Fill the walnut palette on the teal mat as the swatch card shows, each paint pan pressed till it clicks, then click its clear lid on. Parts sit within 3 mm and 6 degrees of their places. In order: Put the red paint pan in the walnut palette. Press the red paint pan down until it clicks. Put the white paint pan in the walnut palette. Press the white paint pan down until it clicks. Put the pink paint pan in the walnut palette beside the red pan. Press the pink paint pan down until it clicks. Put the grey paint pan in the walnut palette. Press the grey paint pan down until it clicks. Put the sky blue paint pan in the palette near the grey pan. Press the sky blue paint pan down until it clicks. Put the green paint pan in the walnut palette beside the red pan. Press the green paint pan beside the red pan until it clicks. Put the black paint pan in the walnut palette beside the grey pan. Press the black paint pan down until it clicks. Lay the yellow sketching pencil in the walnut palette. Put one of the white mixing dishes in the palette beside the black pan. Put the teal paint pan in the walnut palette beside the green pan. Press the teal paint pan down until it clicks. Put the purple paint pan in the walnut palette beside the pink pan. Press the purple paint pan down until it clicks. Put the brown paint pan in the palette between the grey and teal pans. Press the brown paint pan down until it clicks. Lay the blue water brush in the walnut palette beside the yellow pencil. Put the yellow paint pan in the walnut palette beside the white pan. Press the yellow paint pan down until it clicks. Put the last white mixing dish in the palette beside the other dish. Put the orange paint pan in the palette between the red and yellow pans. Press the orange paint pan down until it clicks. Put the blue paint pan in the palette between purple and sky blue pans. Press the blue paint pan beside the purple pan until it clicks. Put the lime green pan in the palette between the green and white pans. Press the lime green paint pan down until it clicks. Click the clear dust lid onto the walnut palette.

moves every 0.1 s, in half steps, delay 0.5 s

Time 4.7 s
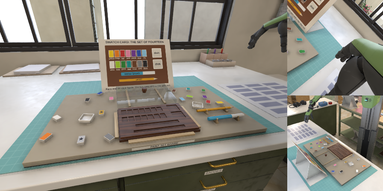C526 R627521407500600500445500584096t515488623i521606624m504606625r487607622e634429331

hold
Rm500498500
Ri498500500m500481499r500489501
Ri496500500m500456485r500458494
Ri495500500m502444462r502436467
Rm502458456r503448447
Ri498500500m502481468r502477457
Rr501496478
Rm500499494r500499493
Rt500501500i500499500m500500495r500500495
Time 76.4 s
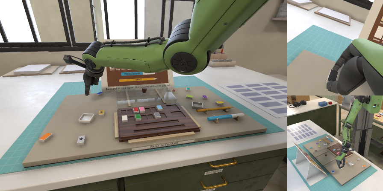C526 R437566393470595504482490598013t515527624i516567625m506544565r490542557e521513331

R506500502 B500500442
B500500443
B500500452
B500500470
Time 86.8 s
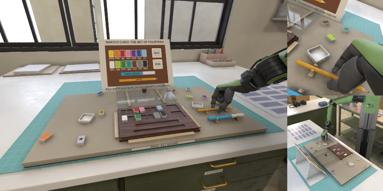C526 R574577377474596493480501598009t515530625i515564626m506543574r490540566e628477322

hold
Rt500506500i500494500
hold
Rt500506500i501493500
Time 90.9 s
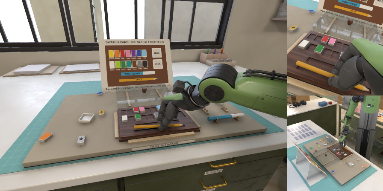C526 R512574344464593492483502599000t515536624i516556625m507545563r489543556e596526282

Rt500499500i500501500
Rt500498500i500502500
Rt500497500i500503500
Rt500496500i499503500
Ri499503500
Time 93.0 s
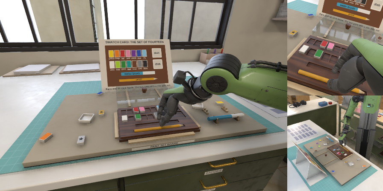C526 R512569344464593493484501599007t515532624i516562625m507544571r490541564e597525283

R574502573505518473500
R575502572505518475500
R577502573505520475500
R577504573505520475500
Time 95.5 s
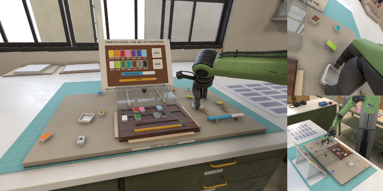C526 R557577386513599495531501595027t515518625i515574626m506544574r490540566e598515315

R464452472501474496500m500500497r500500497
R443462456497470500500
R429476445493468505500m500500497r500501497
R423486440494468508500
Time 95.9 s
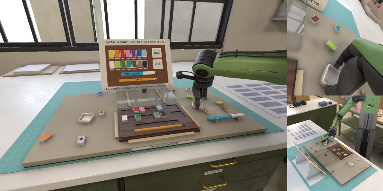C526 R557577386513599496530500595025t515518624i515572625m506544571r490540563e598515315

R421496435492468509500m500500497r500501498
R430508443492468509500
R442522454493468505500m500501498r500501499
R462524470496476502500
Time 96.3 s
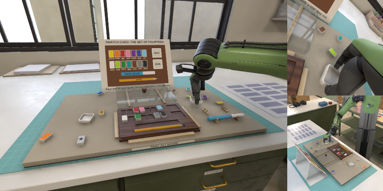C526 R551568381516599499514499599025t515518624i515572625m506544567r490540559e601514314

R480514486
R494504495499498502500r500501499
hold
hold
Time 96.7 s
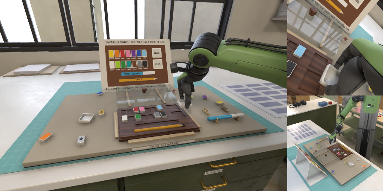C526 R536566369511599497491504599025t515518624i515572625m506544564r490541557e596520307

hold
R499510502497502500500
R499520502
R499520502497502500500
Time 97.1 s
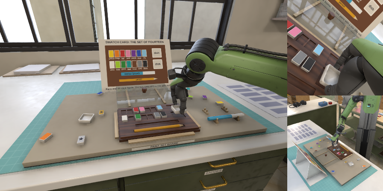C526 R531569365511599496480506598025t515518624i515572625m506545563r490543556e594523303

R500516500
R502508501
R505504504
R505502507501500498500
R505502507
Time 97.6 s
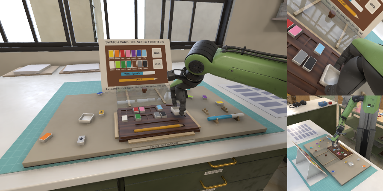C526 R530571365510599494481508598025t515518624i515572625m506545563r490543556e593523302

R505500504502500501500
R503500500503502505500
hold
hold
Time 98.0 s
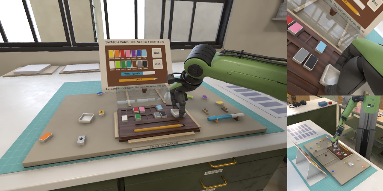C526 R531573365510599494482508598025t515518624i515572625m506545563r490543556e593523302

hold
Rt500507499i501494499
Rt500499500i500499500
Rt500498500i500502500
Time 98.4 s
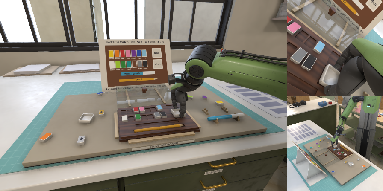C526 R531574366509599495482507598026t516518625i515571625m506545563r490543556e594523302

Rt500498500i500503500
Rt500497500i500504500
R500500500t500497500i500505500m500499503r500499502
Rt500499500i500504500m500499506r500498506
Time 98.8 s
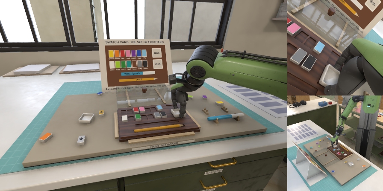C526 R531574366508600495482506598026t516517625i515572625m506545563r490543556e594523302

Ri500503500r500498508
R500496500t499501500m500500506r500498506
R500490500m500500505r500499504
R500480500501500498500m500500505r500500503
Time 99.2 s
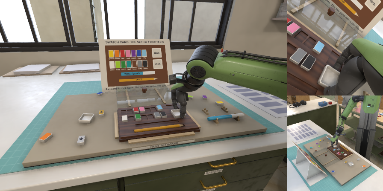C526 R532574366508600495482506598031t516514625i515575625m506545563r490543556e594523302

R500472500501500498500
R498474499501500498500
R498486499
hold
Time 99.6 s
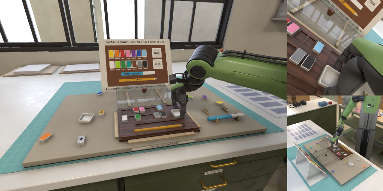C526 R532573366508600495482506598033t515513625i515579625m506544570r490540564e594523302

R500498500500500500500
R500500500
R507498519501506498500t500505500i500495500
R520496554505514497500
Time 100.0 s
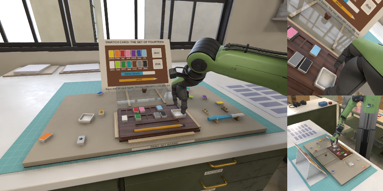C526 R532568366510599497483505598033t515514625i515579625m506544574r490540566e595522304

R531496584508520494500i500497500
R536502596508520494500t501515497i501486497m500500498r500500498
R538502598510518495500t500505499i500495499m500500499r500499500
R539502596510516495500t500499500i500502500m500500501
R542500596510516495500m500500501r500500501
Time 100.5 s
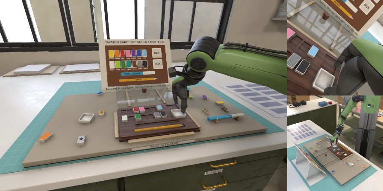C526 R533568368510599497485504599030t515516625i515577625m506544574r490540566e595522304

R543498597508516496500i499505501m500500501
R545498596507516498500t500498500
R547498595508516499500
R549500594507516501500
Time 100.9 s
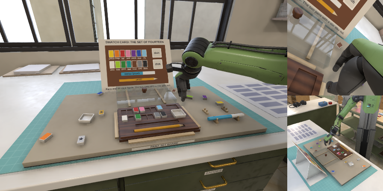C526 R540568388514599501499499600015t516526623i516568624m506544573r490540565e592518315

R552502594506516502500
R545510586505518507500
R538524569502518510500
R525534545499516510500
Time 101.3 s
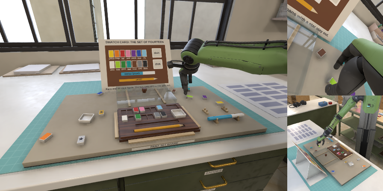C526 R548569407517599504510494599024t515520624i515574625m506544574r490540566e588514324

R514536520496510507500
R506528505498506506500
hold
hold
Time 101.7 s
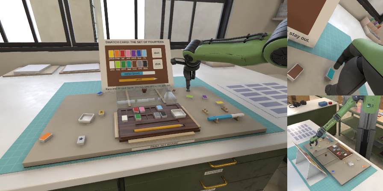C526 R557571426514599505523491597025t515520624i515575625m506544574r490540566e580509333

hold
hold
hold
Rt500504500i500496500
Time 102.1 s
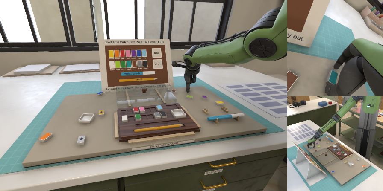C526 R559578430509600502530495595025t515520624i515575625m506544574r490540566e571506339

Rt500507500i500492500
Rt500505500i500495500m500500499r500500499
Rt500502500m499500500r499500500
Rt500503500i500495500m500500501
Rm500500501r500500501
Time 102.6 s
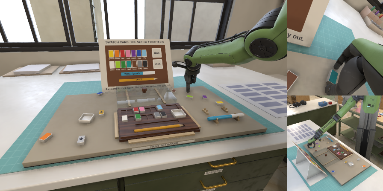C526 R560577430509600503530495595025t515520624i515574625m506544574r490540566e571506339

Rt500504500i500498500
Ri501496499m500500499r501500500
Rt500508498i501491497m500500497r500500497
Rt501512497i502486496
R498498499m500500497r500500497
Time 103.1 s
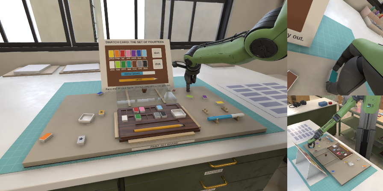C526 R560577430509600503530495595016t515525624i515568626m506543574r489540566e572506339

R498480499500500497500t501514497m500500497r500500497
R497460497502500494500m500500497
R493444489508494494500m500500497r500500497
R491446479509490492500
R491464482507492495500m500500497r500501497
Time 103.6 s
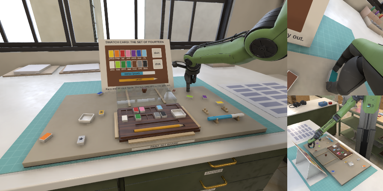C526 R560577430509600503530495595014t515526624i515566625m506543572r490540564e572506339

hold
Rm500500497r500501497
hold
Rm500501498r500501498
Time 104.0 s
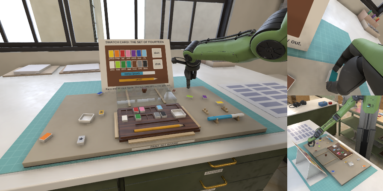C526 R559570429512599505528491596014t515526625i515566625m506544569r490540561e576507337

hold
hold
R501500498
hold
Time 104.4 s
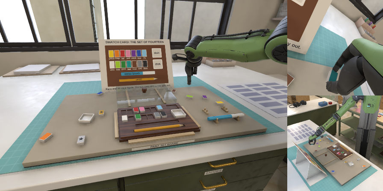C526 R558566427514599509525488596014t515526625i515566625m506544566r490541558e581508335

hold
hold
B500500505
B500500519
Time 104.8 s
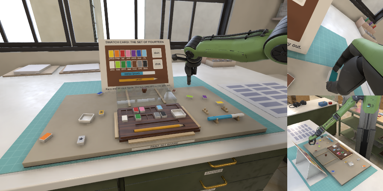C526 R558566427514599509525488596014t515526625i515566625m506545564r490542556e581508335

R497498500 B500500538
R494498500 B500500554
R493498499 B500500559
B500500554
B500500540
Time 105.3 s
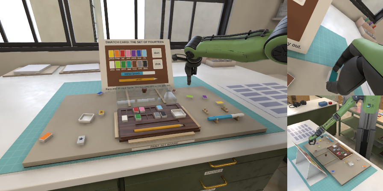C526 R558566427514599509525488596014t515526625i515566625m506545564r490542556e581508335

R504500498 B500500520
R506500500t502514496m500501499r500501500
R504502501
R502500501
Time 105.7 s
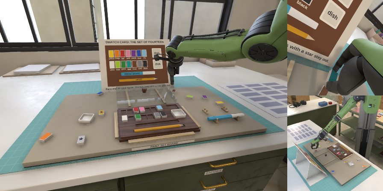C526 R532566427512599510512488599014t515526625i515566625m506545564r490542556e567508339

hold
hold
hold
hold
